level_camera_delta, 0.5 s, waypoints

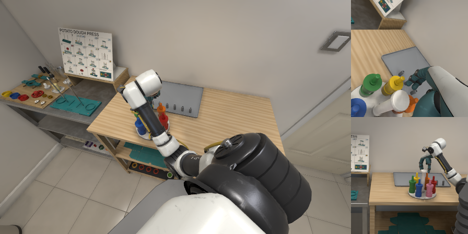R -121 465 475, 0 100 1, -20 -1 98, 64, tips 14 6 124, 24 85 125, 6 86 125, -10 41 59, -22 41 54. Base. Head -44 50. Camera 648, 1 77 64, 100 -1 0

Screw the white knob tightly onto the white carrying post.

R552481520500462501506t500496500i500504500m500504500r500500504l500498505 B500500500
